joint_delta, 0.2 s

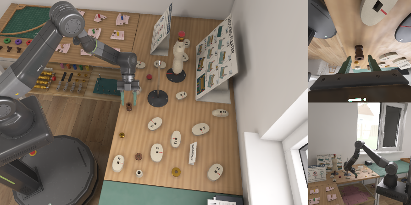R joints -6 66 77 -34 67 149, 570 -113 51, -32 -56 -77, 87 -50 0, 50. Torso joints 502. Base. Camera 337 -753 1096, 28 46 -84, 87 -50 1

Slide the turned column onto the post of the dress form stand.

R501505501498494503500
